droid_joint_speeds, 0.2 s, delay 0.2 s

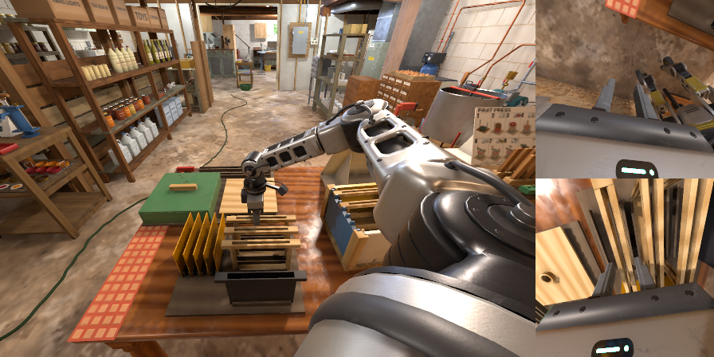R joints 92 58 -122 86 -87 60 -19, 452 -371 152, 0 0 -100, -71 70 0, 35. L joints 96 50 -92 112 -85 91 23, 410 191 329, 0 0 -100, -63 -77 0, 34. Torso joints 468. Base. Head -46 36. Camera 101 -63 646, 57 -58 -58, -72 -70 0

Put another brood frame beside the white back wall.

[0.14, 0.08, 0.03, 0.11, 0.00, 0.15, 0.02, 1.00, 0.00, 0.01, 0.00, 0.01, 0.00, 0.00, 0.00, 0.69, 0.000, 0.000, 0.000, 0.00, 0.00, 0.00]
